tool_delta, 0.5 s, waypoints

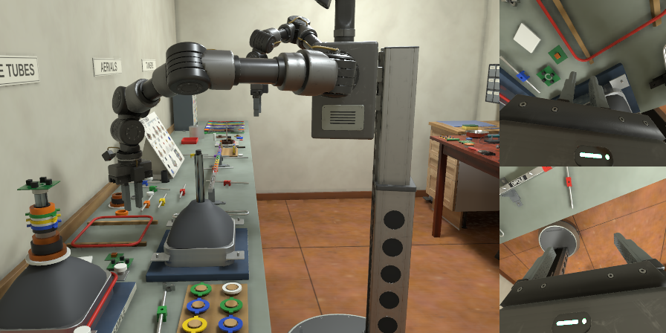R 29 203 1850, 0 100 1, 10 -1 100, 110. L -332 384 1186, 0 100 0, 69 0 72, 25. Base. Camera 516, 0 23 97, 100 2 0

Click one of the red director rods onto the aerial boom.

R498503500500500500500 L502502499500500500500 B494501383
